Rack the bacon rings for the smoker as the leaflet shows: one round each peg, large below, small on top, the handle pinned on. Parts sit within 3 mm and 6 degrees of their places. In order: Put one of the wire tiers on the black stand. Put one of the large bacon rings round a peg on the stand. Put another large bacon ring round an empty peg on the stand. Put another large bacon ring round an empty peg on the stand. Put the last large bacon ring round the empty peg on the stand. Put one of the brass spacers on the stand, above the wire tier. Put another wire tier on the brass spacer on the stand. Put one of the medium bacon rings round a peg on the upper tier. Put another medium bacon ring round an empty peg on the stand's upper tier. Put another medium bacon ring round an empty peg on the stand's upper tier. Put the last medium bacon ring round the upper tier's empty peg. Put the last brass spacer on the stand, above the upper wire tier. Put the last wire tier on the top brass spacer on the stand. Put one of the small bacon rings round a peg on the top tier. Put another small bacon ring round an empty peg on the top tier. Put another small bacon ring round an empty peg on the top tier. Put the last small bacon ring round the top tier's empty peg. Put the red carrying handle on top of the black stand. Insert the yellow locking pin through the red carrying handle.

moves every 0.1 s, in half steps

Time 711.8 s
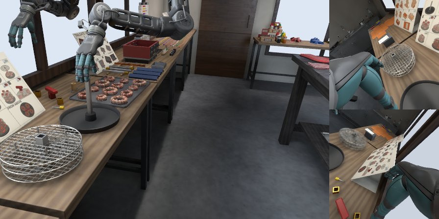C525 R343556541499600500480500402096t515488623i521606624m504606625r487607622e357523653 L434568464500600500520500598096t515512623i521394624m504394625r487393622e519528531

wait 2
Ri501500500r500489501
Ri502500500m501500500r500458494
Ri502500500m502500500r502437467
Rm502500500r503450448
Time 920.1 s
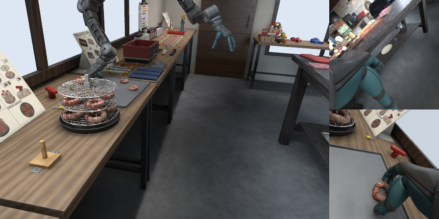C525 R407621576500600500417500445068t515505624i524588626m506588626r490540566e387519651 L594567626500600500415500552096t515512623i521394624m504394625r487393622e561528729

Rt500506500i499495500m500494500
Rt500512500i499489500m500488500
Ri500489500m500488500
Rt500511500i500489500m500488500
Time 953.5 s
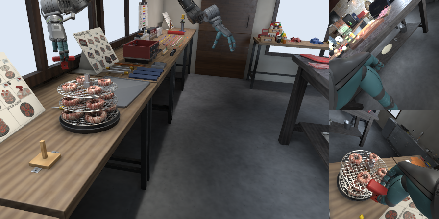C525 R397562508500600500544501410021t515528624i524564625m506564626r490543555e380512619 L594567626500600500415500552096t515512623i521394624m504394625r487393622e560528729

R544466457500462500500
R543474460500462500500
R546482461499460498500
R546490461499460498500
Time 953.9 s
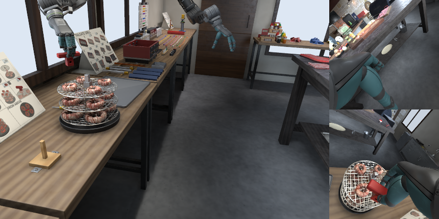C525 R406556500500600500567500426021t515528624i524564625m506564626r490543555e382508605 L594567626500600500415500552096t515512623i521394624m504394625r487393622e560528729

R546496461500462500500
R544498462500462500500
R545500463500462500500
R547500462500462500500
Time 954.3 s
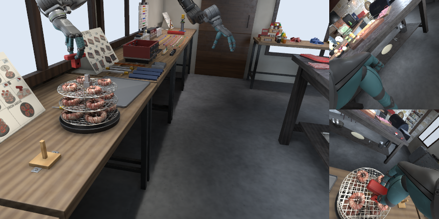C525 R416556492500600500585500447021t515528624i524564625m506564626r490543555e387505591 L594567626500600500415500552096t515512623i521394624m504394625r487393622e560528729

R549500461500462500500
R547500462500462500500
R544502464500464500500
R533506474500472500500
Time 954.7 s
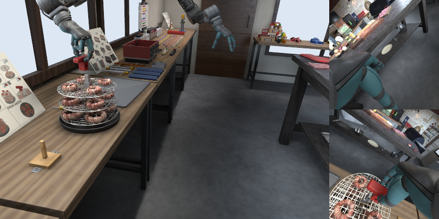C525 R425556484500600500596500472021t515528624i524564625m506564626r490543555e397500576 L594567626500600500415500552096t515512623i521394624m504394625r487393622e560528729

R521512481500482500500
R509510492500492500500
R503504498
hold
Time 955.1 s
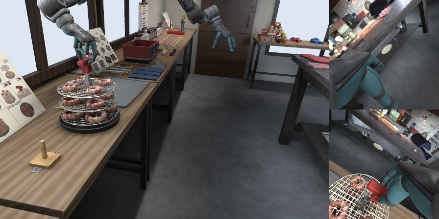C525 R428558482500600500598500480021t515528624i524564625m506564626r490543555e402498571 L594567626500600500415500552096t515512623i521394624m504394625r487393622e560528729

hold
R495500510e483500511
R491502523e472504523
R488504529
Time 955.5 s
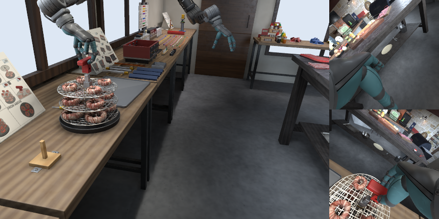C525 R427558484499600500598501480021t515528624i524564625m506564626r490543555e399499574 L594567626500600500415500552096t515512623i521394624m504394625r487393622e560528729

R491502523499500498500
R494506513
R498514504
R500520500
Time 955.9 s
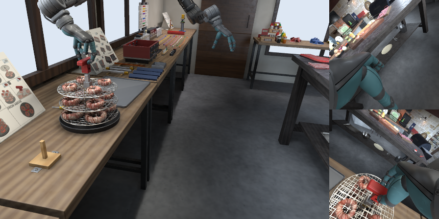C525 R426560487500600500598500480021t515528624i524564625m506564626r490543555e397501577 L594567626500600500415500552096t515512623i521394624m504394625r487393622e560528729

R502522499
R500526500
R500530500
R500530500
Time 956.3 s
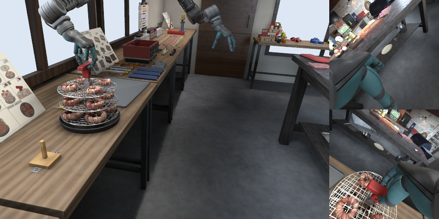C525 R426565487500600500598500480021t515528624i524564625m506564626r490543555e399502576 L594567626500600500415500552096t515512623i521394624m504394625r487393622e560528729

R501526502
R500516500
hold
hold
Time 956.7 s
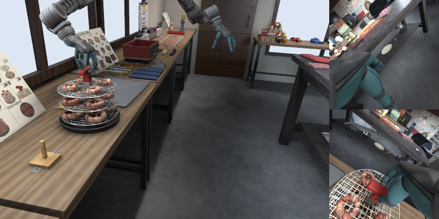C525 R426569487500600500598500480021t515528624i524564625m506564626r490543555e400503576 L594567626500600500415500552096t515512623i521394624m504394625r487393622e560528729

hold
Rt500514496i499493498m500493497
R500498500t500505499i500498499m500498499
R500496500t500499500i500501500m500501500
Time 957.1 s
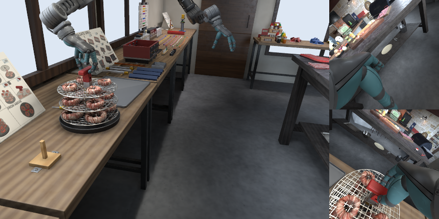C525 R426569487500600500598500480022t515528624i524564625m506564626r490543555e400503576 L594567626500600500415500552096t515512623i521394624m504394625r487393622e560528729

R500494500t500497500i500503500m500503500
R500484500t500495500i500505500m500505500
R500472500t500485500i500515500m500515500r500498505
R500468500t500489500i500513500m500513500r500499505
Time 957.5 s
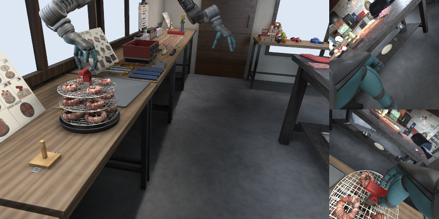C525 R426566487500600500598500480036t515521625i524571626m506571626r490542556e399503576 L594567626500600500415500552096t515512623i521394624m504394625r487393622e560528729

R500472500i500508500m500508500r500499505
R500484500t500499500r500499506
hold
Rr500499504
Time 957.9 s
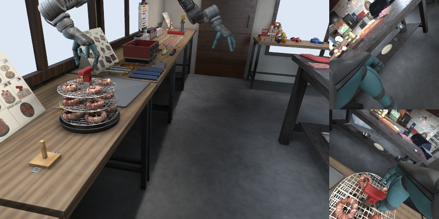C525 R426562487500600500598500480051t515514625i524579626m506580626r490540564e398502577 L594567626500600500415500552096t515512623i521394624m504394625r487393622e560528729

R500498500
hold
Rt500498500i499504500m500495498
Rt500490501i496513501m499479487
